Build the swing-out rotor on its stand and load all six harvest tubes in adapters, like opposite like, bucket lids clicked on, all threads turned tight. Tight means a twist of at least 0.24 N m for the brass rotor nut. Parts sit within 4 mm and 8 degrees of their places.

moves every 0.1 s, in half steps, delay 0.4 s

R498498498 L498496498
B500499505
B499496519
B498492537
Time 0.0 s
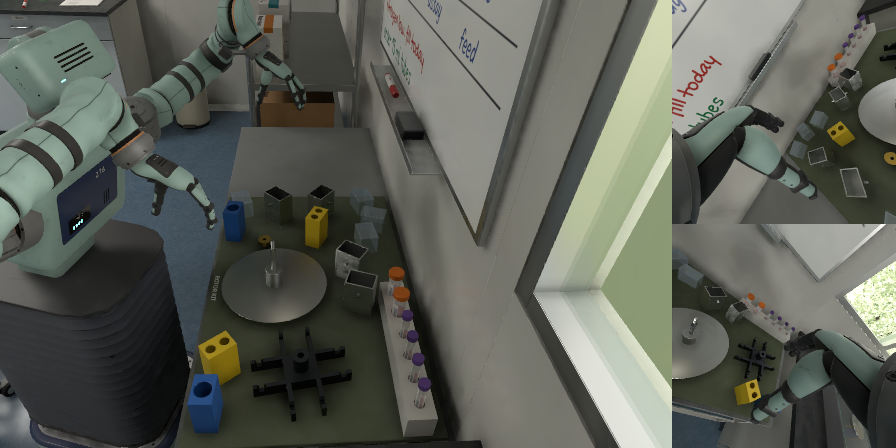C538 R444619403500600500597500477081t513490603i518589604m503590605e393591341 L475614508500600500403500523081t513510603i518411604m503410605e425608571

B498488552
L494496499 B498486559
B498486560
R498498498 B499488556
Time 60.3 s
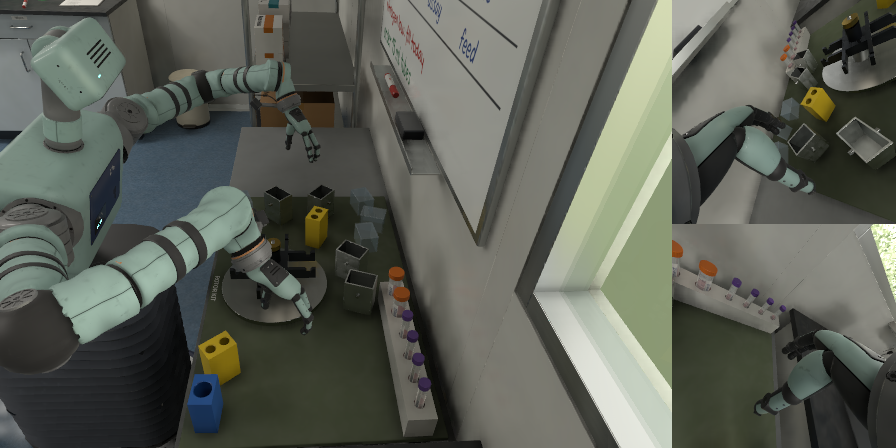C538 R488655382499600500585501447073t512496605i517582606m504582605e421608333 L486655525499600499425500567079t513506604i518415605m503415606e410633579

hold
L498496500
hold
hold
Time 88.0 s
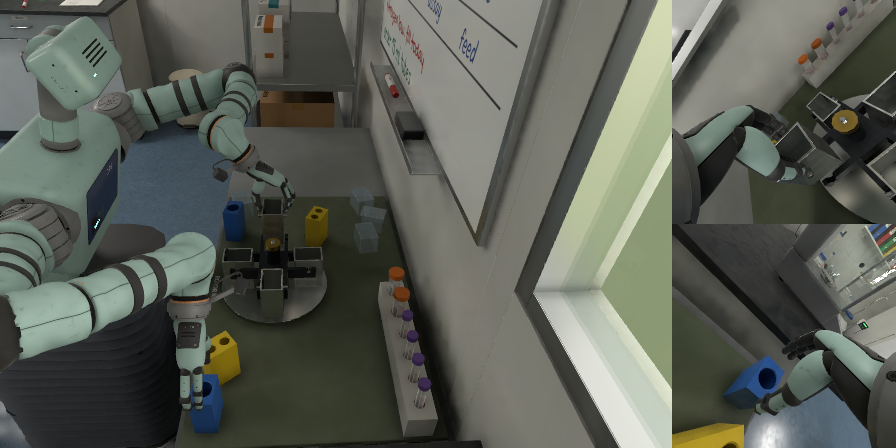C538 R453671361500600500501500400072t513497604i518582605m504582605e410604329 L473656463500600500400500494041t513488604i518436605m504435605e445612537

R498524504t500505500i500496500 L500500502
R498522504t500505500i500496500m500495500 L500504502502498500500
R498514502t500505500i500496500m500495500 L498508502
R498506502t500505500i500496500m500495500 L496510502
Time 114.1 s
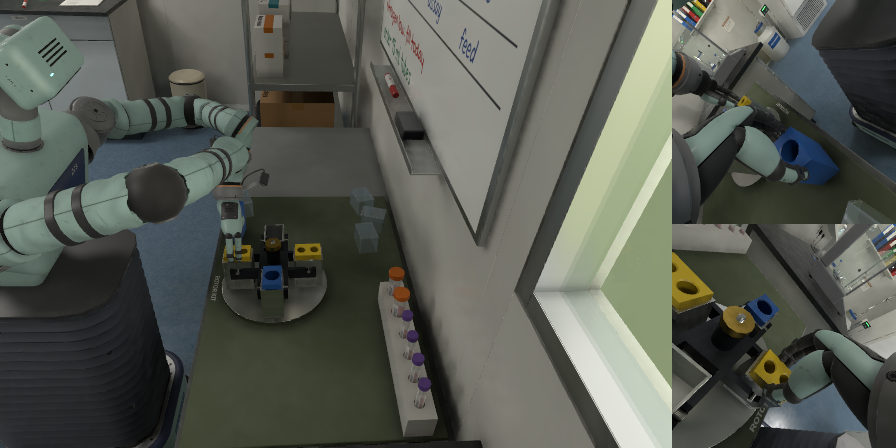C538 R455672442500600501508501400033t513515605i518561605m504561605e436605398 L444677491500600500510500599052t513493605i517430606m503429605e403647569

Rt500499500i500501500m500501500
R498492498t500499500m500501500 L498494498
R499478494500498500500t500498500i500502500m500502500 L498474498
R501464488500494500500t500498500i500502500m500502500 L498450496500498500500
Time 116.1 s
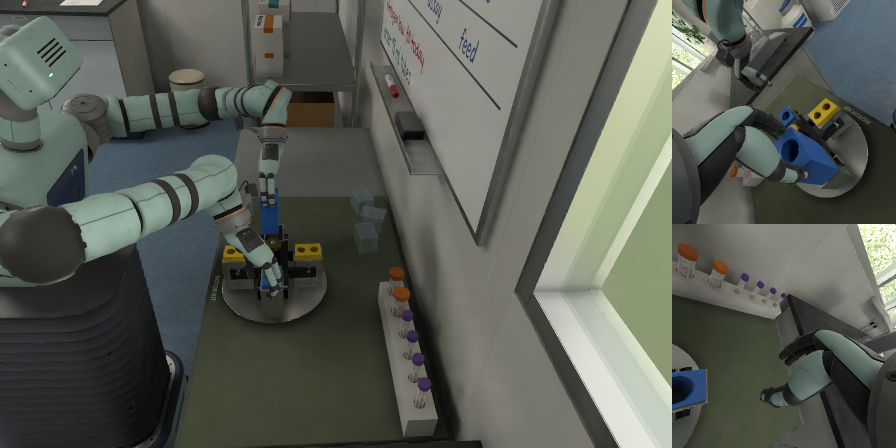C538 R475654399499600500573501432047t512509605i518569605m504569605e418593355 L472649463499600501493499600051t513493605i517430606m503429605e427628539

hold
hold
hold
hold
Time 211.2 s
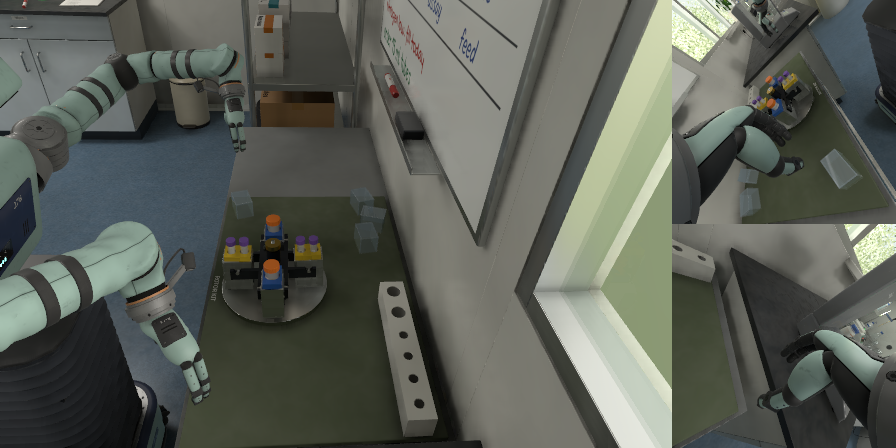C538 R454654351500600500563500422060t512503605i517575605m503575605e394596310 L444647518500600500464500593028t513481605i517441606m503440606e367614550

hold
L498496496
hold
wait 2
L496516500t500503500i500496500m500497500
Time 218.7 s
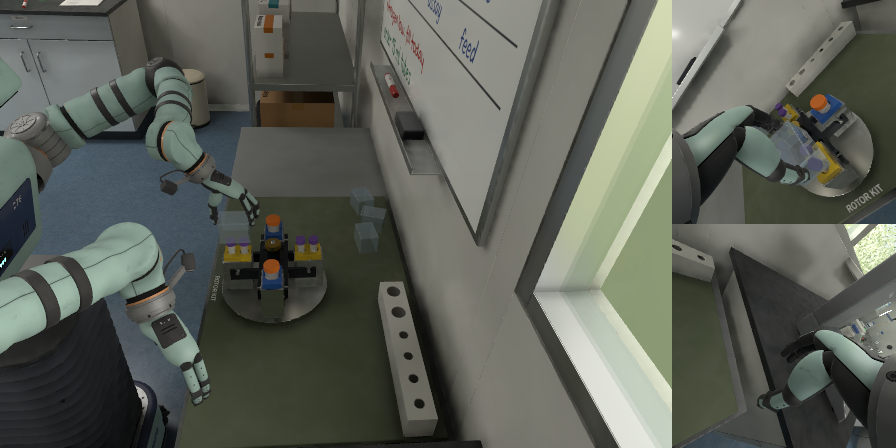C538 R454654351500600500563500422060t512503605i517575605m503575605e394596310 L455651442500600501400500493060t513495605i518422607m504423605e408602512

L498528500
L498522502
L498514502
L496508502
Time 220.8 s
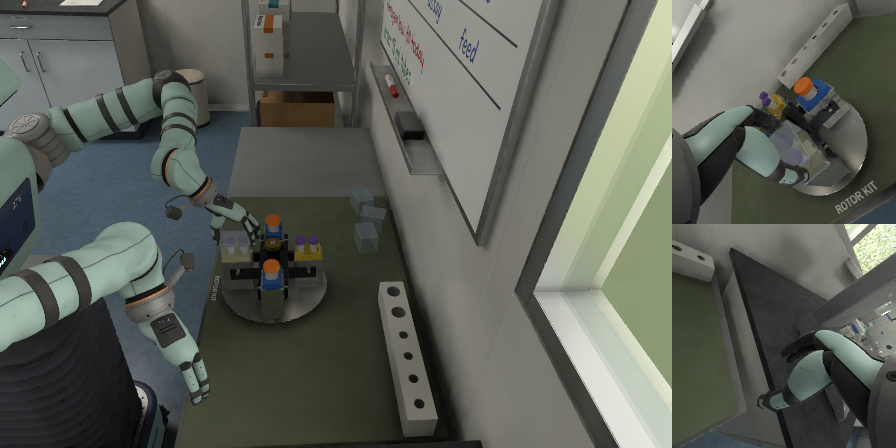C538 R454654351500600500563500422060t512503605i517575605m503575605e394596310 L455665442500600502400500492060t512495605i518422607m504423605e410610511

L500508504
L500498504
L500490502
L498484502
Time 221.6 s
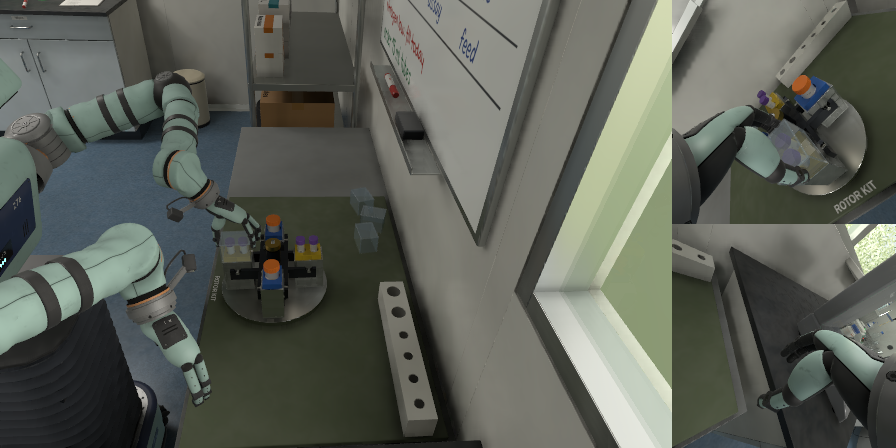C538 R454654351500600500563500422060t512503605i517575605m503575605e394597310 L455665442498600502400498492060t512495605i517423607m503423605e411610511

hold
hold
hold
hold
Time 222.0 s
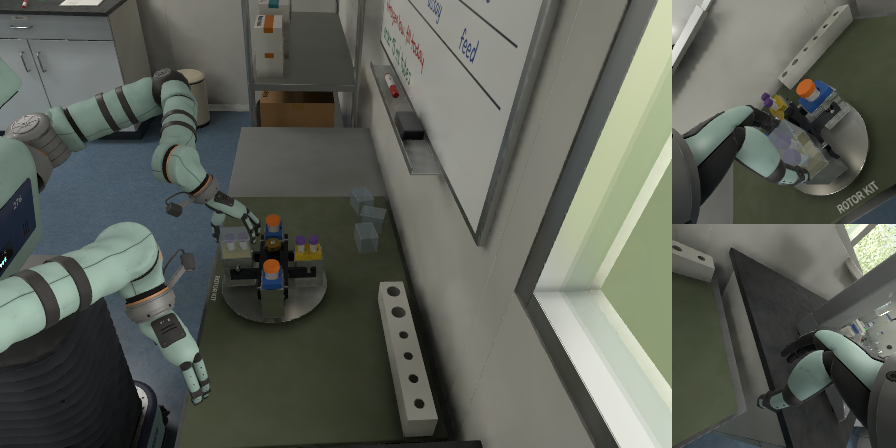C538 R454654351500600500563500422060t512503605i517575605m503575605e394596310 L455663442499600502400499492060t512495605i517422607m503423605e410609511

hold
L498502502
L498508502
L498508500
L498502500
hold
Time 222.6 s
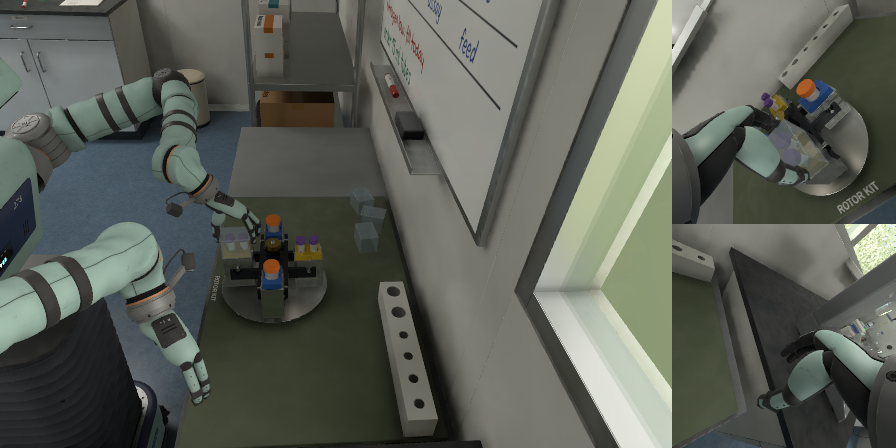C538 R454654351500600500563500422060t512503605i517575605m503575605e394596310 L455663442499600502400499492060t512495605i517422607m503423605e410609511

L500496502
hold
L498496502
Lt501478498i500509501m500509499
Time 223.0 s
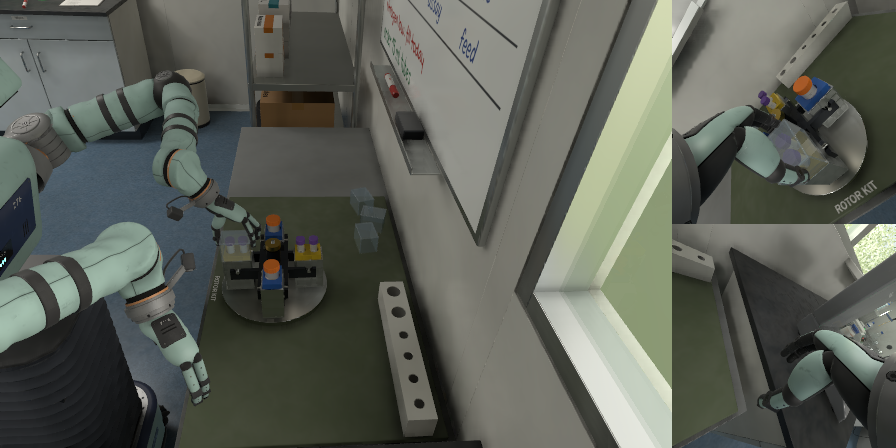C538 R454654351500600500563500422060t512503605i517575605m503575605e394596310 L455665442499600502400499492060t512495605i517423607m503423605e410610511

L498494502t500493500i500503501m500503500
Lt500501500i500499500m500499500
L498492500t500501500
L498488500t500501500i500499500m500498500
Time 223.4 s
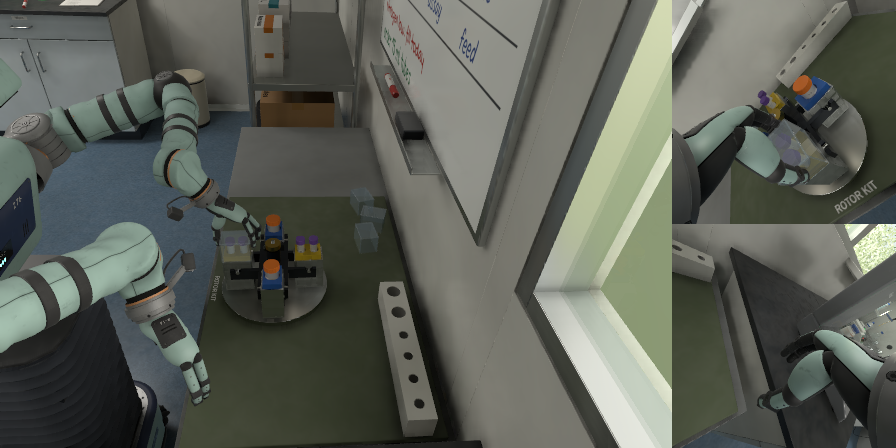C538 R454654351500600500563500422060t512503605i517575605m503575605e394596310 L455665442498600502400499492060t512495605i517423607m503423605e410610511

L496474502t500501500i500498500m500497500
L497460510500502500500t500506500i500496499m500494500
L496462542500508500500t501509500i500494499m500493500
L494468580500516500500i500494498m500495500
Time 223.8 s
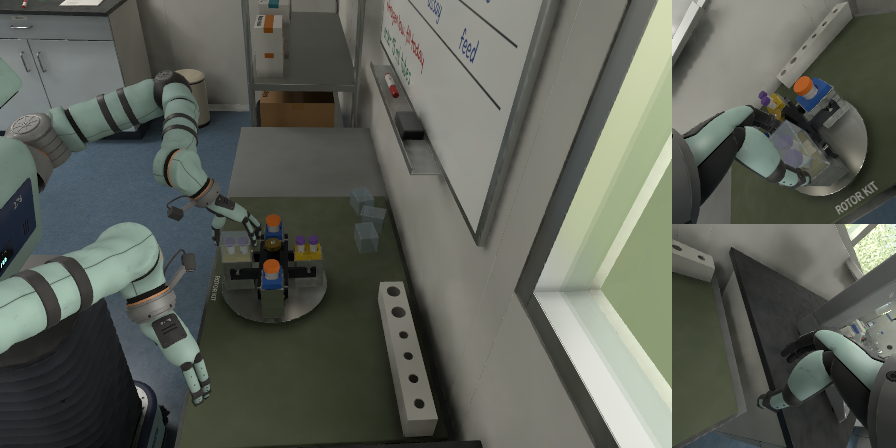C538 R454654351500600500563500422060t512503605i517575605m503575605e394596310 L455665442499600502400499492065t512499604i518421607m503422605e410610511

L494476604498520500500t500503500
L493482612498520500500
L493486612500520500500
L493488608500520500500i500502501
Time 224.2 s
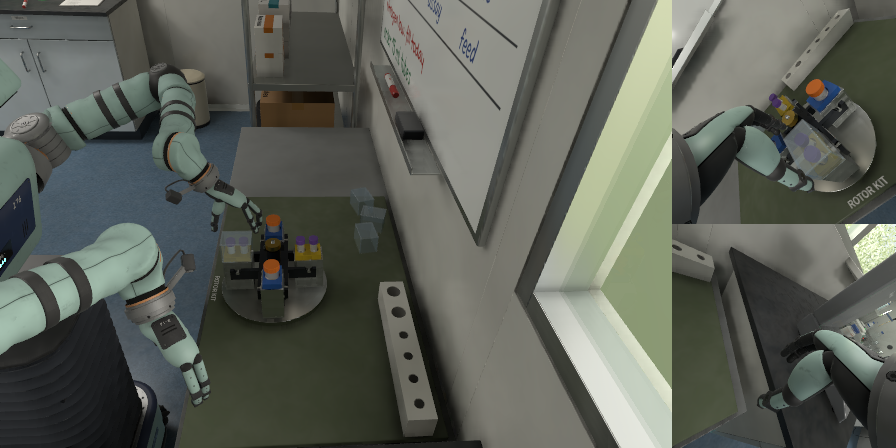C538 R454654350500600501563500422060t512503605i517575605m503575605e394596310 L455657448499600502400499496078t512506604i518416606m503416606e407607515

L494490604500520500500
L493492596500518500500
L495494572500512498500
L495498548500508498500
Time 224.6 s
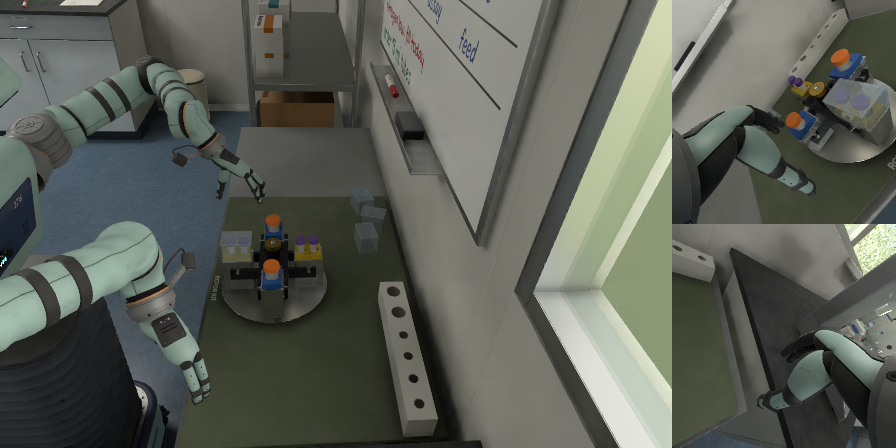C538 R454654351500600500563500422060t512503605i517575605m503575605e394596310 L453654472500600501401499512081t512507604i518413605m503414605e391610536

L498500524500506500500
L499500508
hold
hold
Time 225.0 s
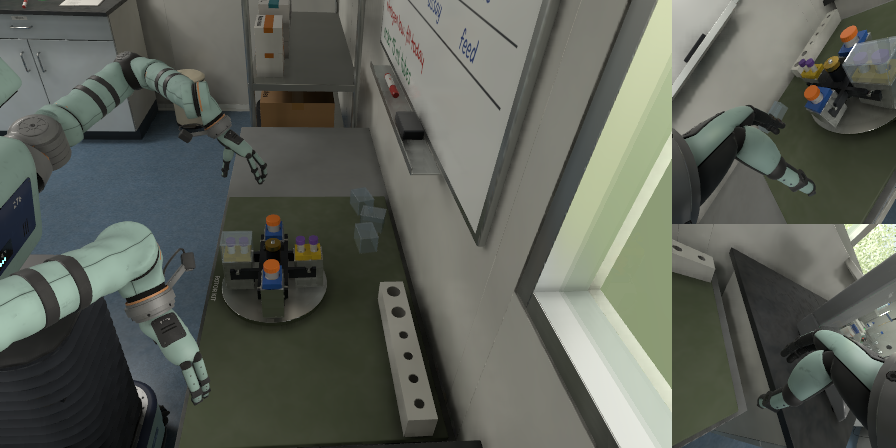C538 R454654351500600500563500422060t512503605i517575605m503575605e394596310 L452653490501600500403501523080t512507604i518415605m503414605e375611546

L496496500
hold
hold
B508504500
B521510500
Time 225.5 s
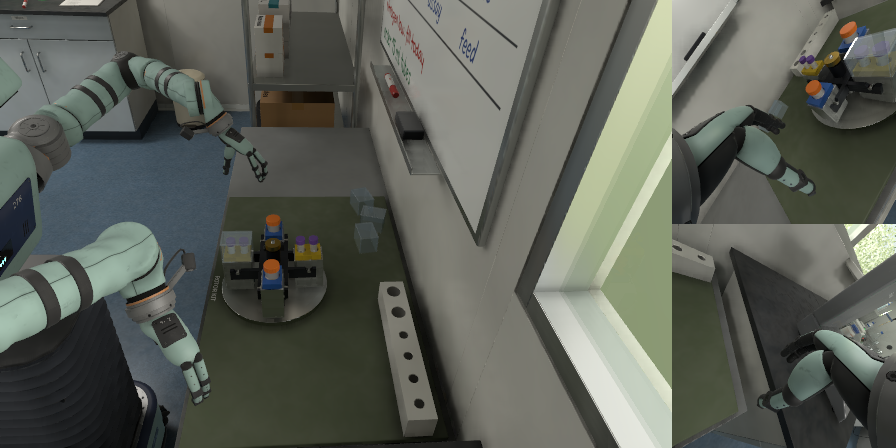C538 R454654351500600500563500422060t512503605i517575605m503575605e394596310 L452654493500600500403500525080t512507604i518415606m503414605e373612547

B534516500
B543520499
B548522499
B548522500
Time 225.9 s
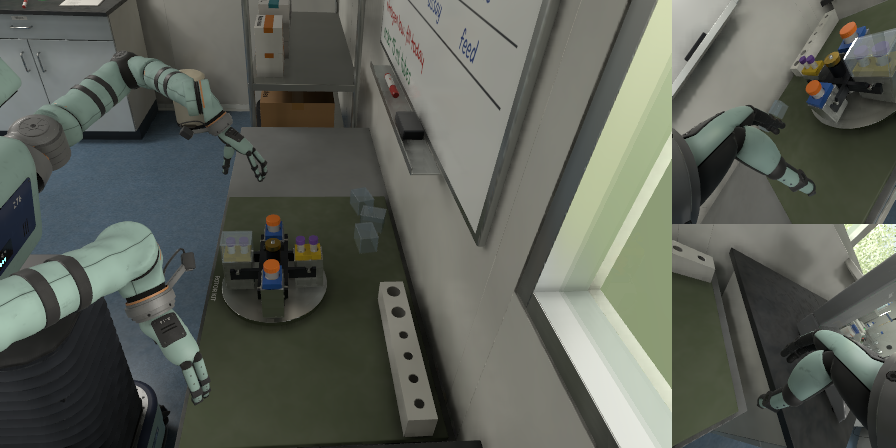C538 R454653351500600501563500422060t512503605i517575605m503575605e395596311 L452653493501600500403501525080t512507604i518415606m503414605e374612548

B542519500
B531514500
B517508500
hold
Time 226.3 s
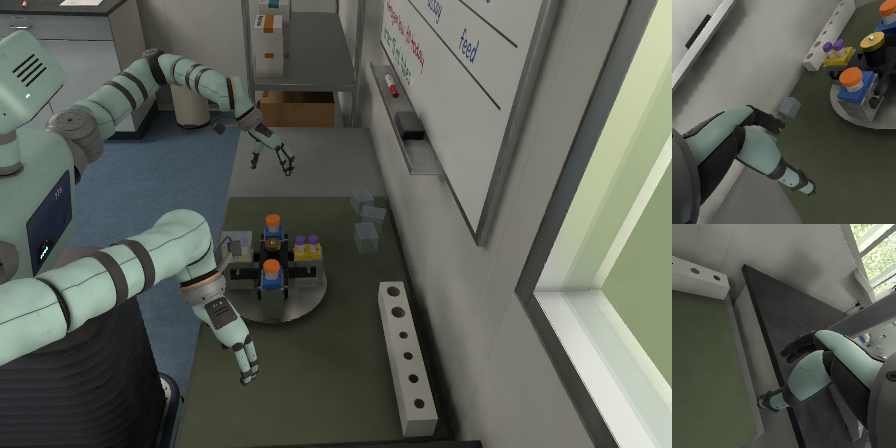C538 R473654361500600500562500422060t512503605i517575605m503575605e413597320 L471654503500600500403500525080t512507604i518415606m503414605e392612557

hold
hold
hold
hold
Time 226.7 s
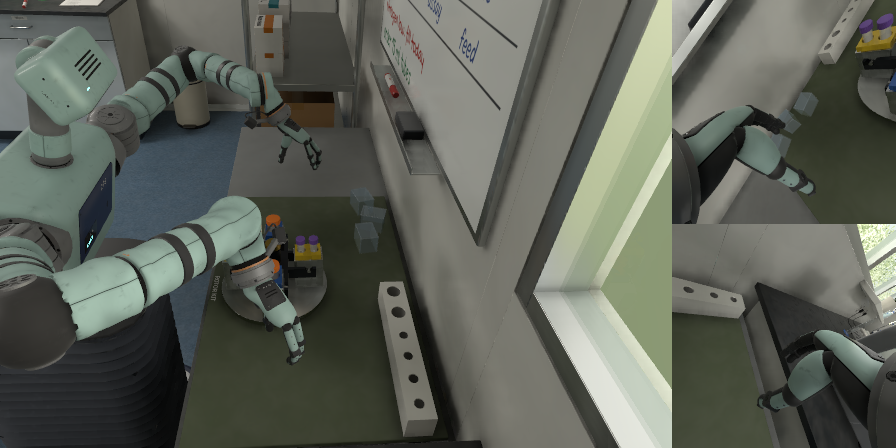C538 R487654368500600500562500422060t512503605i517575605m503575605e425596327 L485655510500600500403500525080t512507604i518415606m503414605e404611564

hold
L498496500
hold
hold
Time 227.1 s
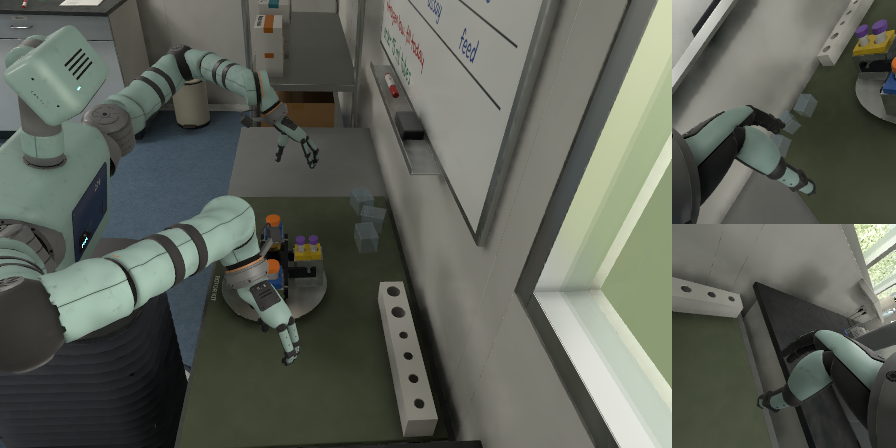C538 R485654367500600500562500422060t512503605i517575605m503575605e426596327 L483653509501600500403501525080t512507604i518415606m503414605e405611564

hold
L520504498
L543512494
L559522492
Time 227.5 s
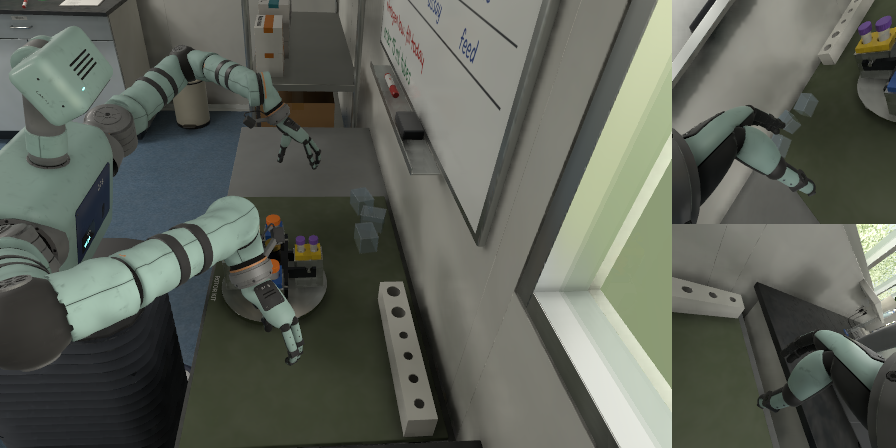C538 R486654368500600500562500422060t512503605i517575605m503575605e426596327 L484654510500600500403500525080t512507604i518415606m503414605e405611564

L571532491
L579538490
L581540490
L581542490
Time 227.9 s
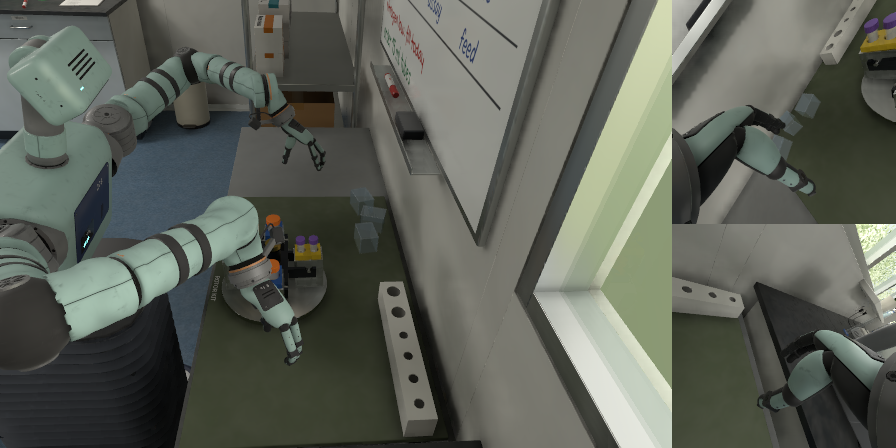C538 R486654368500600500562500422060t512503605i517575605m503575605e426596327 L489655509500600500403500525080t512507604i518415606m503414605e409613563

L581544490
L581544490
L579544490
L573542491
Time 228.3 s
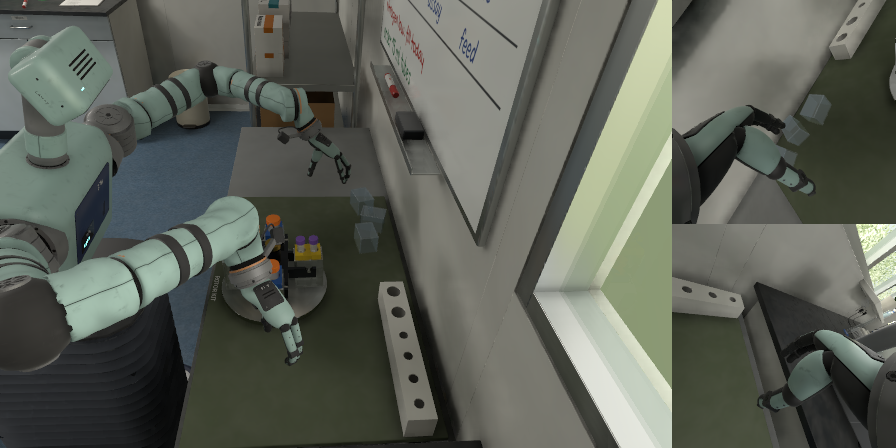C538 R486654368500600500562500422060t512503605i517575605m503575605e426596327 L506664507499600500403499525080t512507604i518415606m503414605e423620556

L565538492
L547530494
L526520497
L512508499
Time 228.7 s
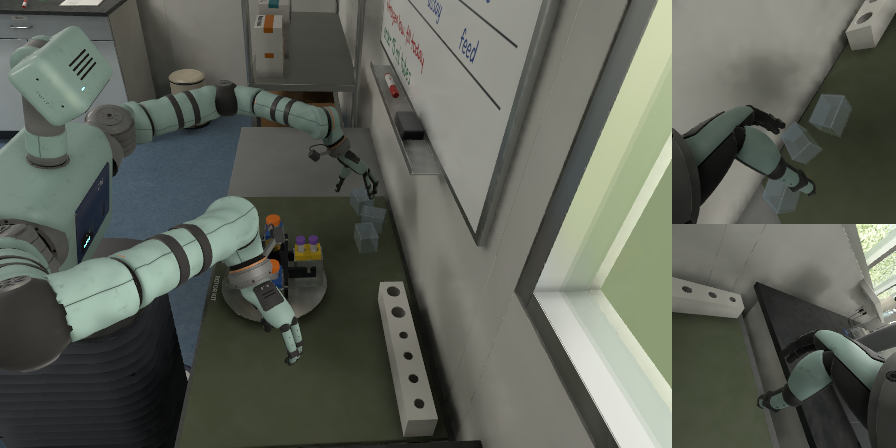C538 R486654368500600500562500422060t512503605i517575605m503575605e426596327 L525674505499600500403499525080t512507604i518415606m503414605e436628544

L504500500
hold
hold
L496496500500500500500
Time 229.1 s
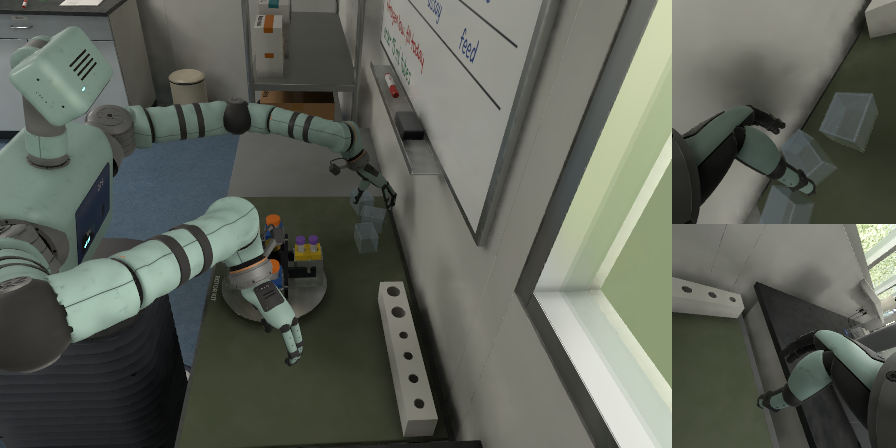C538 R486654367500600500562500422060t512503605i517575605m503575605e426596327 L536681504500600500403500525080t512507604i518415606m503414605e443634532

hold
L496500500t500496500m500502500
L494518501t500494500i500503500m500504500
L492534503m500504500
L494532501t500495500i500503500m500505500
L496522500t500495500i500503500m500505500
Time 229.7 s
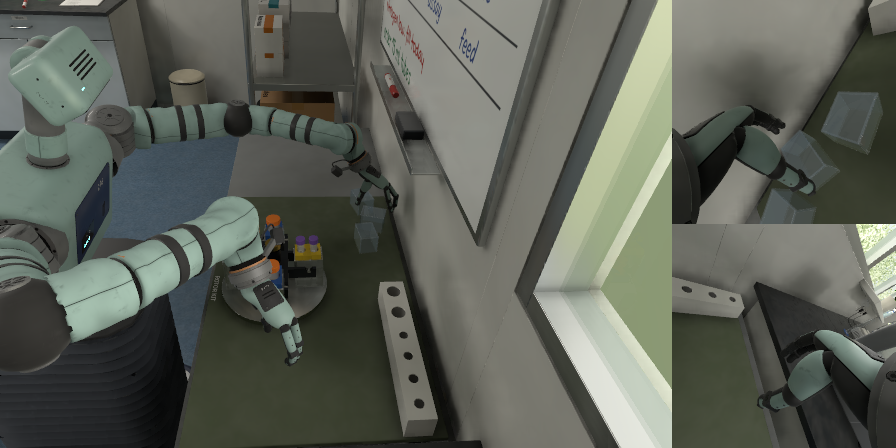C538 R486654367500600500562500422060t512503605i517575605m503575605e426596327 L537682504500600500403500525080t512507604i518415606m503414605e443635531

L496508500t500494500i500503500m500505500
L496500500t500494500i500503500m500505500
Lt501500500i500503500m500500499
Li500503500
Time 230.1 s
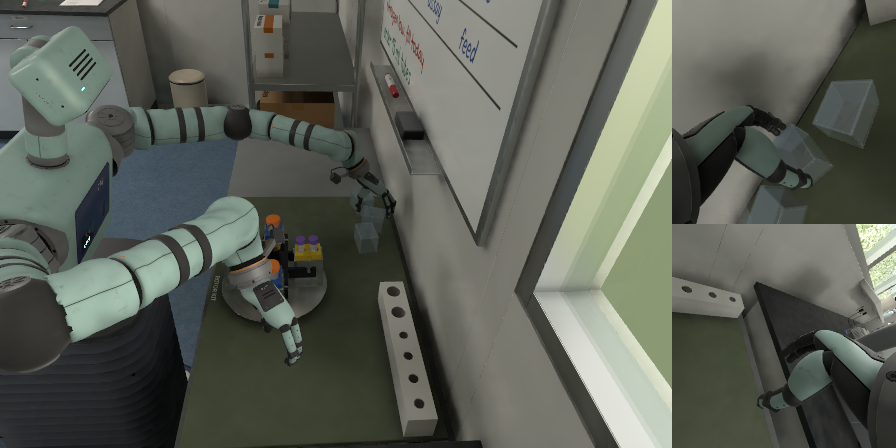C538 R486654368500600500562500422060t512503605i517575605m503575605e426596327 L536688504500600500403500525070t512501604i518418606m503419605e443638531

Lt500493500i500501500m500502500
Lt500481499i500507500m500506500
Lt501471497i500514500m500509500
Lt501471496i500517500m500511499
Lt502471495i500519499m500513499
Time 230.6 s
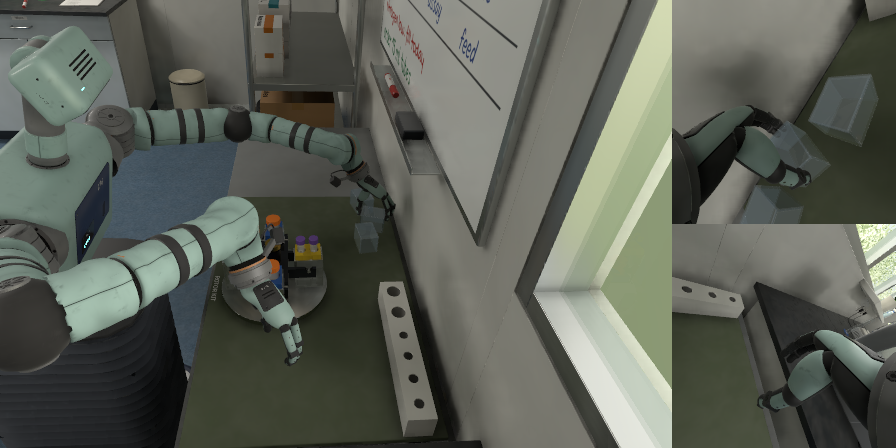C538 R486654367500600500562500422060t512503605i517575605m503575605e426596327 L536690504500600500403500525063t513498604i518423606m503422605e443639531

hold
hold
Li499518500
hold
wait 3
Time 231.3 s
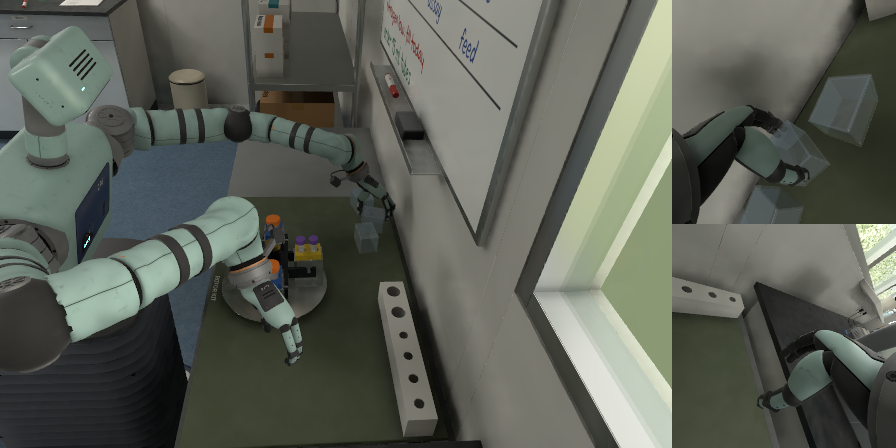C538 R486654367500600500562500422060t512503605i517575605m503575605e426596327 L536690504500600500403500525059t513495604i518423605m503423605e443639531

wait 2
L496470500e504482496
L494442495500498500500
L486420483500496500500
L473412467500492500500t500471495
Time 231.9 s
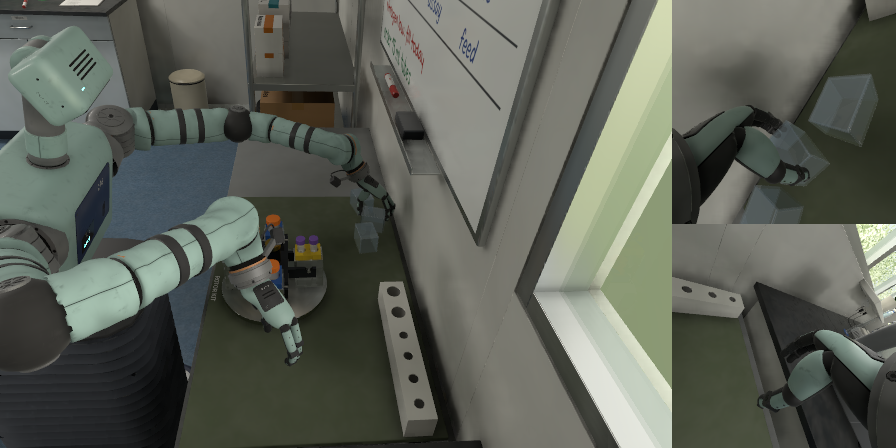C538 R486654367500600500562500422060t512503605i517575605m503575605e426596327 L536690504500600500403500525059t513494604i517423606m503423605e443639531

L459418450500490500500
L450430435500488500500
L445438426500488500500
L443444420500488502500
